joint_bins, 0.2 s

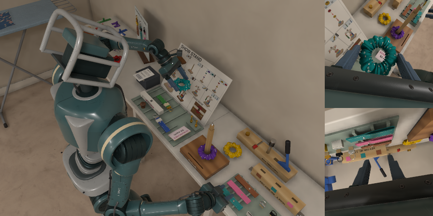R joints -21 2 46 122 -125 59 137, 356 -443 875, 86 -1 -51, 1 100 -1, 40. L joints 81 41 -74 109 -93 61 1, 482 31 1077, 26 -60 -76, -92 -40 0, 83. Torso joints 429. Base. Camera -159 -713 1932, 40 56 -72, 81 -58 -1

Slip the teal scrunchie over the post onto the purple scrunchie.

128 128 128 128 128 128 128 93 129 97 124 113 125 128 125 192 128 128 128 128
